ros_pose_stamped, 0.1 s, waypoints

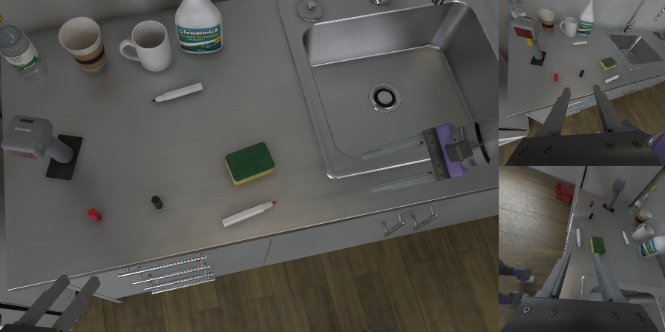R 402 39 227, 12 76 -64, 97 3 22, 45. L 321 545 222, 68 -41 -61, -28 -91 31, 45. Camera 191 316 945, 34 -9 -93, -21 -98 2
right_pose: {position: {x: 0.4017, y: 0.0386, z: 0.2268}, orientation: {x: -0.597, y: -0.681, z: -0.361, w: 0.226}}
right_gripper: {position: 0.0450}
left_pose: {position: {x: 0.3207, y: 0.5447, z: 0.2218}, orientation: {x: 0.894, y: -0.066, z: 0.393, w: 0.203}}
left_gripper: {position: 0.0450}

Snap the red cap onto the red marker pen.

right_pose: {position: {x: 0.4146, y: 0.1004, z: 0.1803}, orientation: {x: -0.595, y: -0.684, z: -0.348, w: 0.241}}
left_pose: {position: {x: 0.3684, y: 0.5605, z: 0.1769}, orientation: {x: 0.891, y: -0.132, z: 0.401, w: 0.165}}
